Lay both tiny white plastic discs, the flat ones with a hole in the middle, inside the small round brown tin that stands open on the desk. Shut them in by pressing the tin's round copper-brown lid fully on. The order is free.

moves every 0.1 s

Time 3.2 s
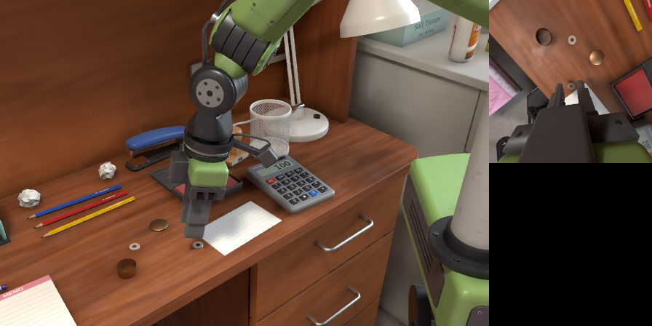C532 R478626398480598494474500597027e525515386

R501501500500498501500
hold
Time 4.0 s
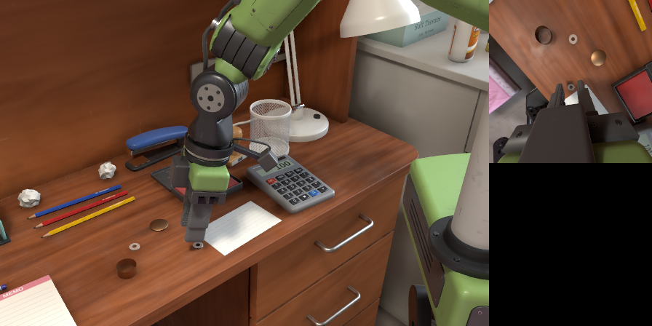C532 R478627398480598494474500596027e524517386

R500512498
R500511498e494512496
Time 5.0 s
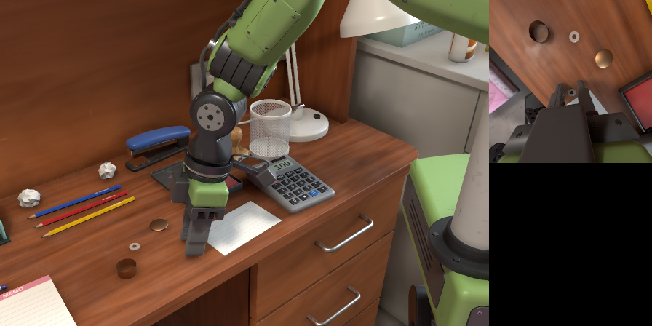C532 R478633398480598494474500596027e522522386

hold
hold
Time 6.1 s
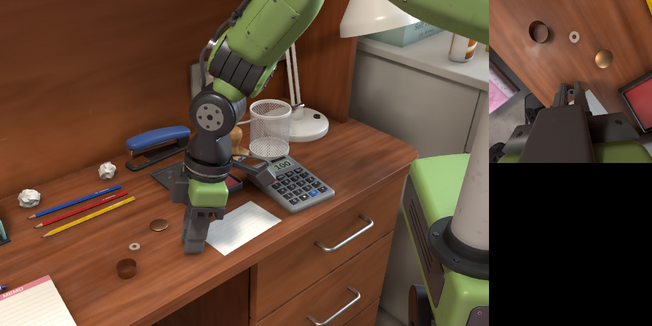C532 R478633398481598494474500596016e522522386

R502498499
hold
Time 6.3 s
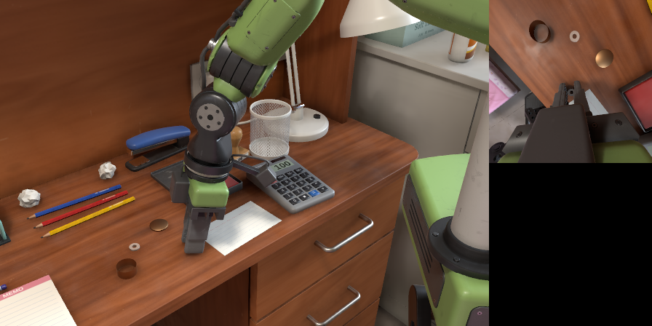C532 R478633398481598494474501596016e522522386

R501498499
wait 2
R501492499
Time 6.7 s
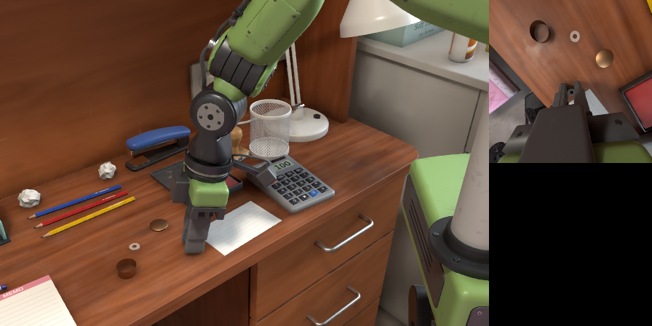C532 R478633398481598494474501596016e522522386

R499485498
R491481494
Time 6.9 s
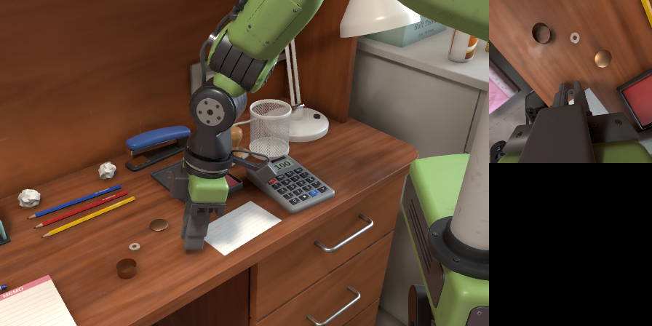C532 R478631397480598494474500596016e523520385

R481484488
R467490480
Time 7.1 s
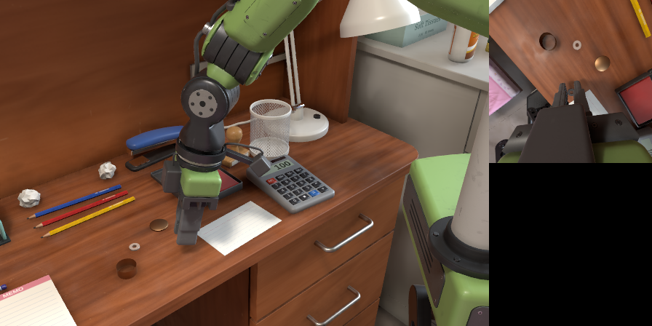C532 R474627395480598494474501596016e523519384

R458496474
R456501473
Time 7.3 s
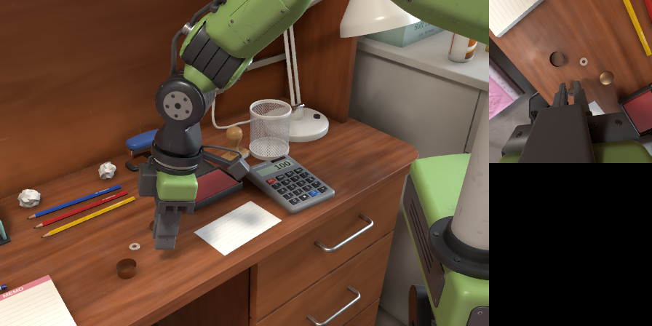C532 R468627392481598494474501596016e521522381

R461503476
R474505484
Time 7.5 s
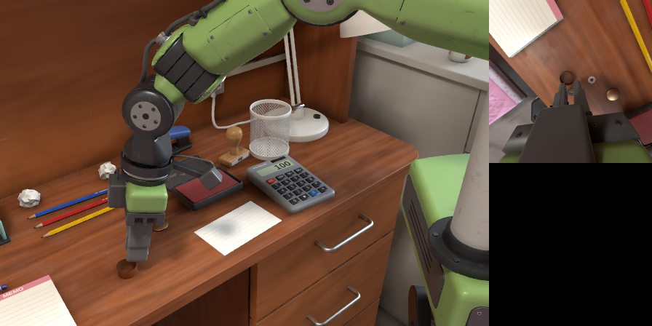C532 R457627385481598494474501596016e518529378

R487504491
R496503497
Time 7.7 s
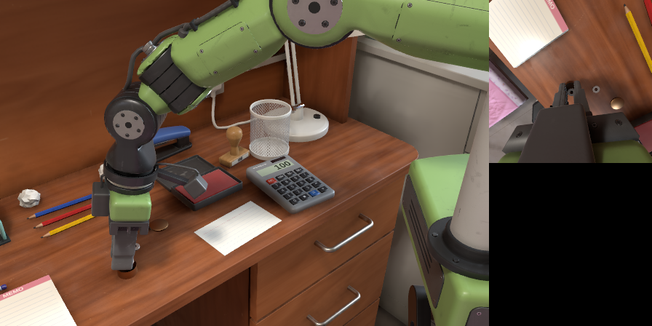C532 R454629383481598494474501596016e517533377

hold
R501499500500500501500
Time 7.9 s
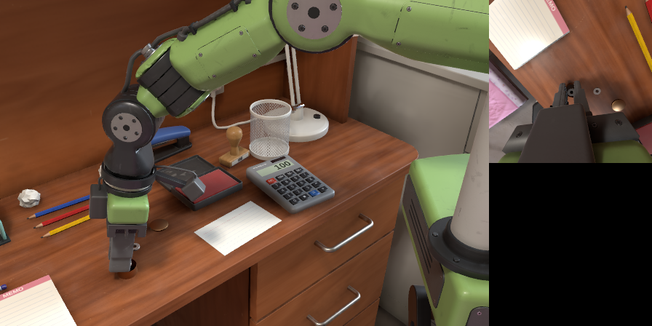C532 R453629383481598494474501596016e517534377

hold
hold
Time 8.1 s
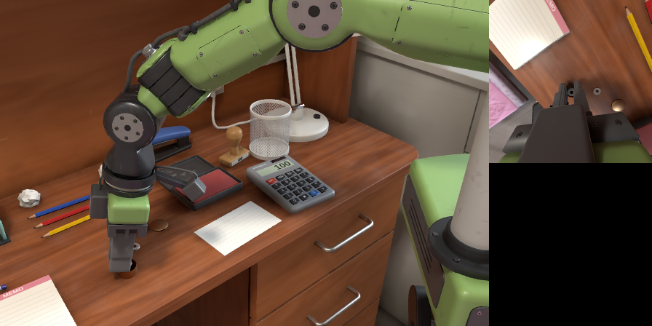C532 R453629383480598494474500596016e517533377

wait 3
R501498500
hold
hold
R501499500
hold
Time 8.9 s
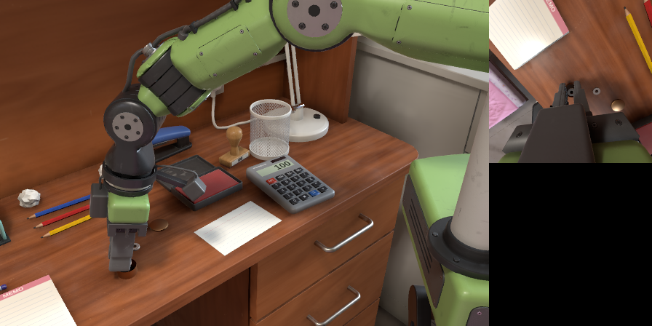C532 R453629383480598494474500596016e517533377

hold
R501500500
R501501499500500500508
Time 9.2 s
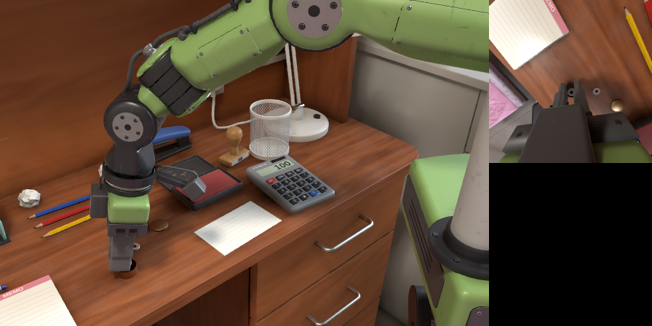C532 R453629383480598494474500596016e517533377

hold
hold
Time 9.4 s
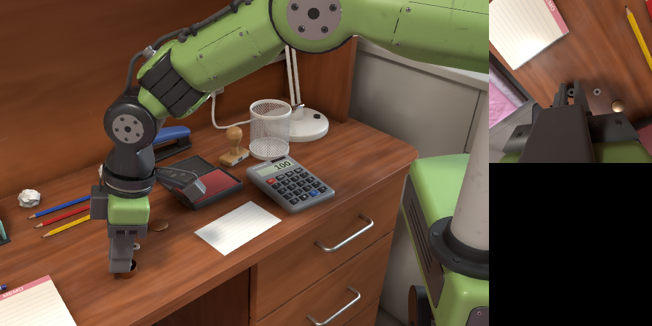C532 R453630383480598494474501596016e517534377

R501498500
hold
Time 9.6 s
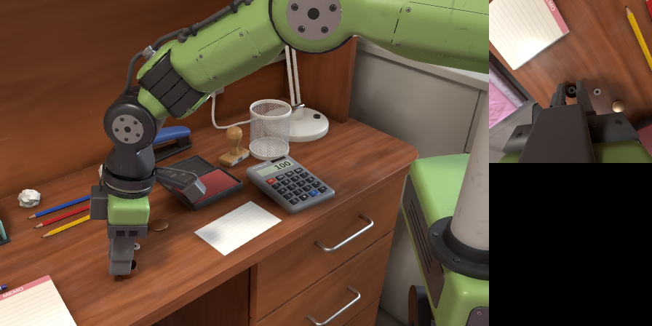C532 R453630383480598494474501596024e517534377

hold
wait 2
R501497501500500500503
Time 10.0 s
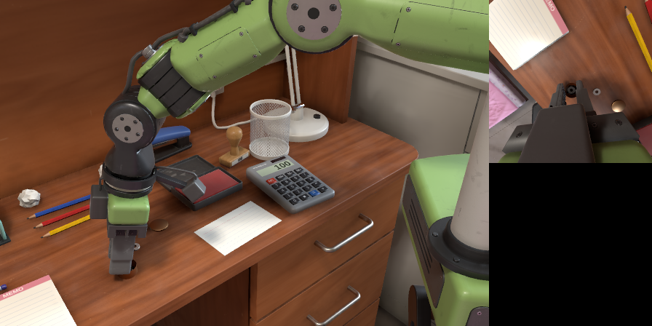C532 R453630383480598494474501596024e517534377

R501494504
R502493514
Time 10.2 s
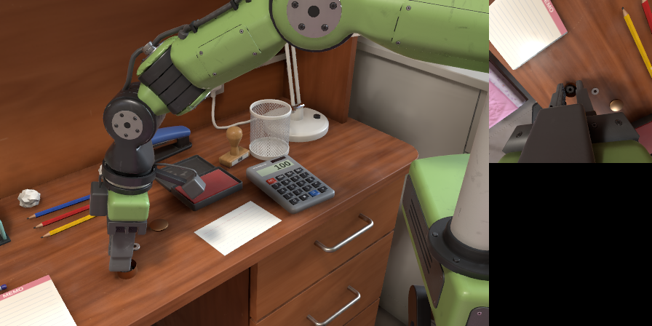C532 R453629384480598494474501596024e517533377

R502494523
R502497528
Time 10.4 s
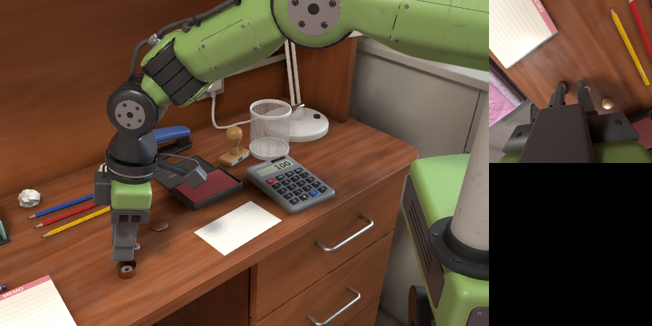C532 R453628390480598494474500596027e518534380

R501500527
R501501519
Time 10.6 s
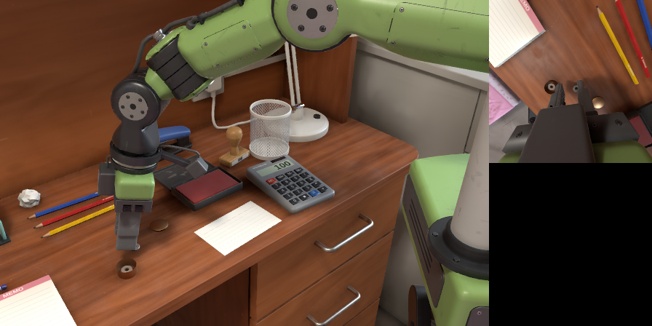C532 R453628394480598494474501596027e518536384

R501501509
R501500502
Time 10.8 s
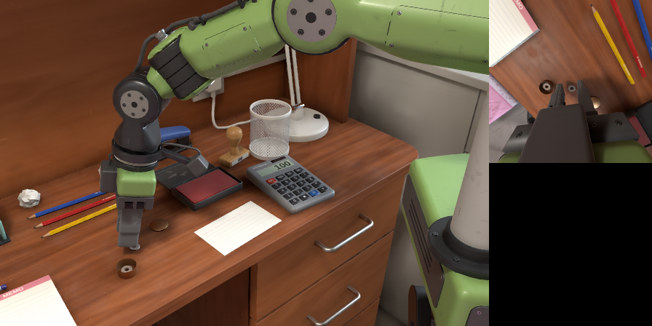C532 R453628397480598494474501596027e519537385

hold
hold
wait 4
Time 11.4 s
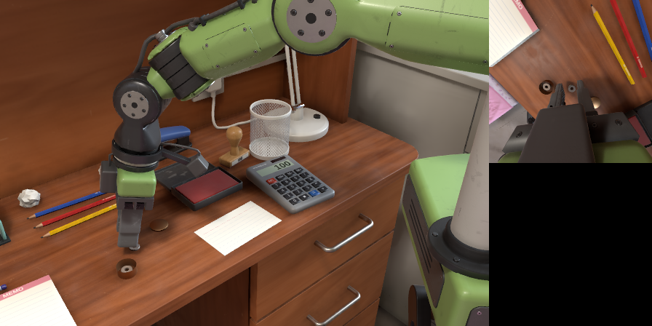C532 R453629397480598494474501596027e519537385

R502503499
R501507499
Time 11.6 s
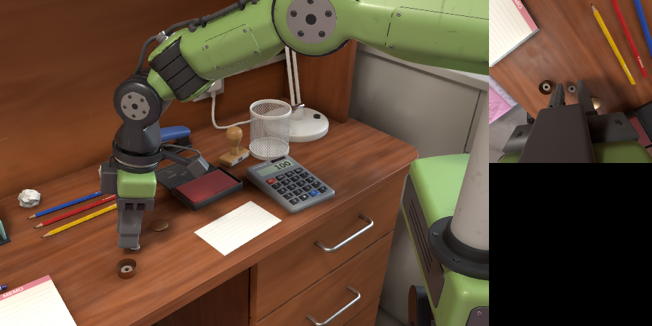C532 R453630397480598494474501596027e519537385

R501510499
R501509499
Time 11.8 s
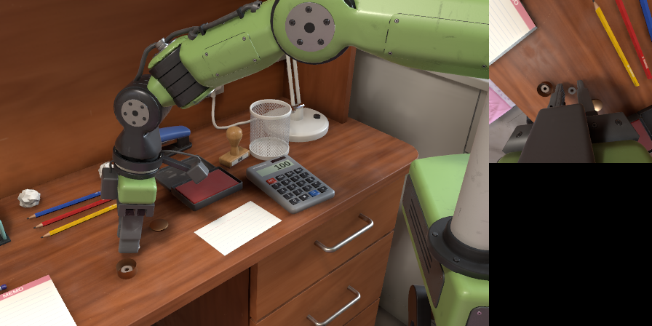C532 R453632397480598494474501596027e518540385

R501505499
R501502499
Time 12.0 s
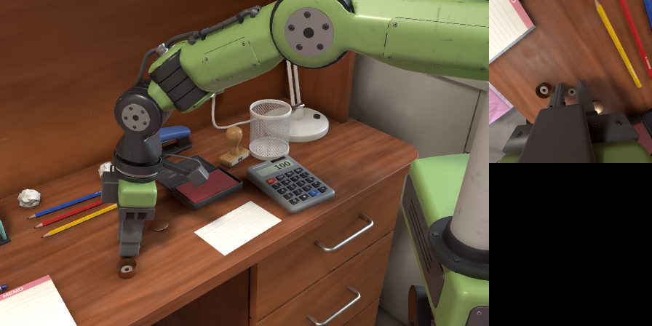C532 R453633397480598494474501596027e518541385

hold
hold
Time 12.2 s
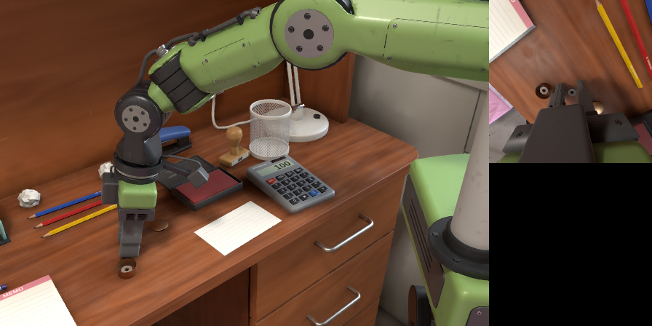C532 R453633396480598494474501596027e518541385

R501499500501500500487
hold
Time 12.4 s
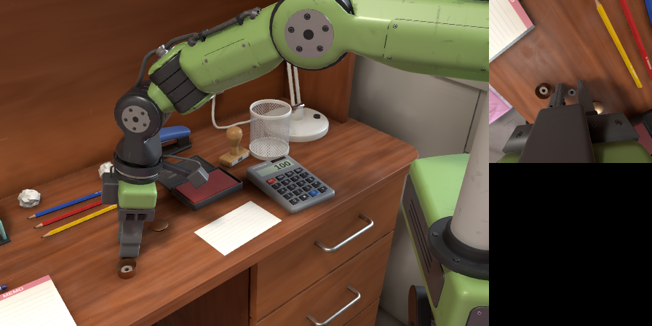C532 R453633397480598495474500596027e518541385

hold
hold
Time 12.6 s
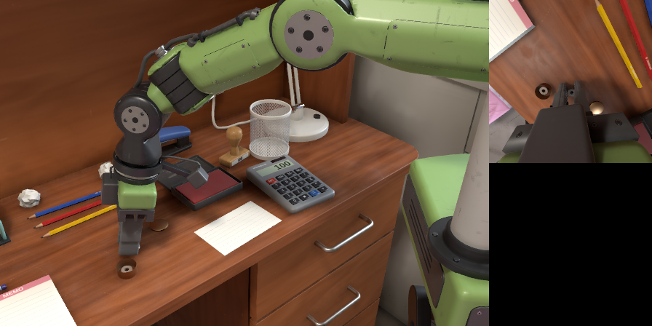C532 R453633397480598495474500596016e518541385

hold
R502498499500500500496
hold
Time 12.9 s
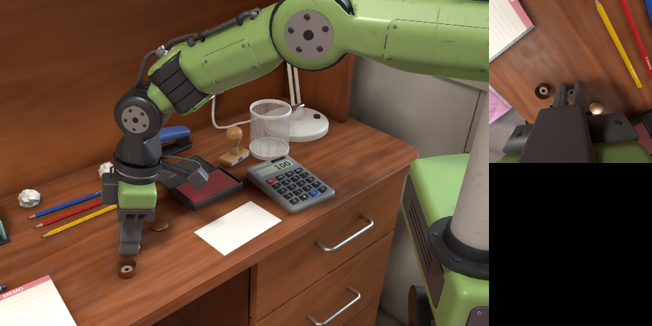C532 R453633397480598495474500596015e518541385

hold
hold
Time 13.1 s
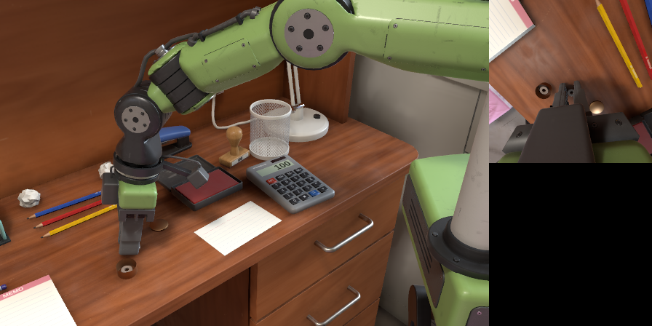C532 R453633397480598495474500596015e518541385

R501492500
R501486498
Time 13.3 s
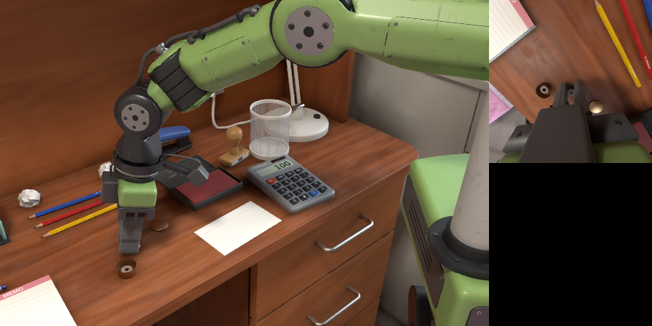C532 R453632397480598495474500596015e518540385

R501482491
R501483482
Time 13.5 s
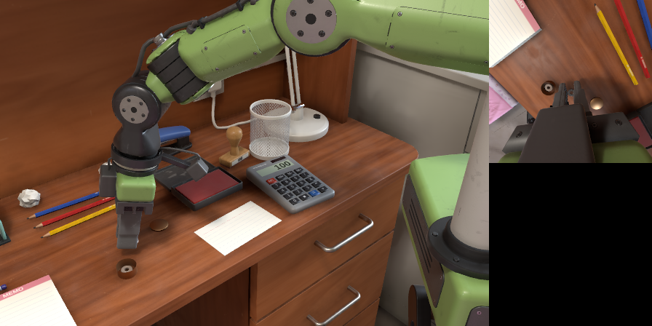C532 R453628394480598495474500596015e518537384

R501491472
R501499467
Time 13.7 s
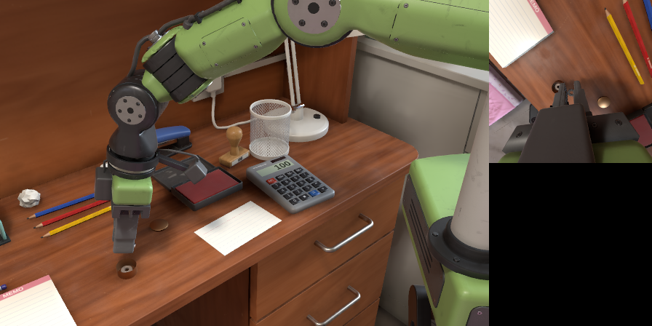C532 R453627389480598495474500596015e518533381

R501504473
R501505486
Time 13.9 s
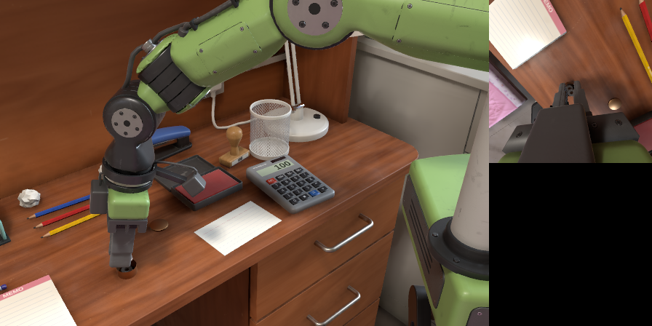C532 R453628384480598495474500596015e517533377

R501503495
hold
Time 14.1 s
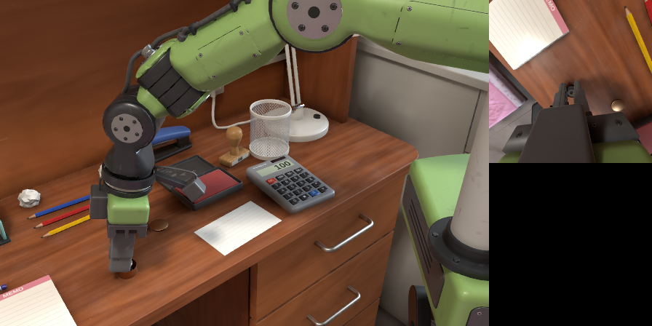C532 R453629383480598495474500596015e517533377

hold
hold
R501495499
